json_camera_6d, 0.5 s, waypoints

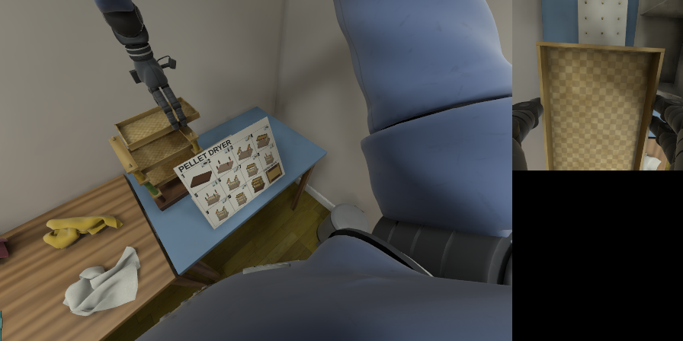R -313 -209 615, 1 60 80, 66 60 -46, 134, tips 0 -79 177, 15 77 178, -15 77 178. Base. Camera 1483, 0 -60 -80
{"arm": {"position": [-0.313, -0.209, 0.615], "rotation": [0.755, -0.528, 0.389, 0.656, 0.601, -0.457], "gripper": 0.134, "thumb": [0.000, -0.079, 0.177], "index": [0.015, 0.077, 0.178], "middle": [-0.015, 0.077, 0.178]}, "base": [0.000, 0.000, 0.000]}

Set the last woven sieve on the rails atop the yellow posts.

{"arm": {"position": [-0.346, -0.170, 0.621], "rotation": [0.753, -0.523, 0.399, 0.658, 0.596, -0.460], "gripper": 0.119, "thumb": [0.000, -0.055, 0.180], "index": [0.015, 0.057, 0.181], "middle": [-0.015, 0.058, 0.181]}, "base": [0.000, 0.000, 0.000]}
